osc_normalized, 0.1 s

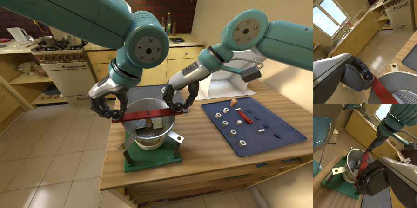R 440 -61 1058, 0 -1 -100, 1 100 -1, 24, tips 15 26 125, 24 65 126, 6 66 126. L 400 132 1059, 0 0 -100, -1 -100 0, 23, tips 16 -29 125, 24 -68 126, 6 -66 125. Base. Camera 179 3 1300, 74 2 -67, 3 -100 0

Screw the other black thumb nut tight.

[0.000, 0.000, 0.000, -0.010, 0.001, -0.302, 0.87, 0.006, 0.039, -0.013, 0.000, -0.019, -0.002, 0.000, -0.017, -0.006, -0.003, 0.001, -0.001, -0.001, 0.000, -0.300, 0.85, 0.004, -0.015, -0.003, -0.001, 0.004, 0.006, 0.004, 0.008, 0.004, 0.000, 0.000, 0.000]
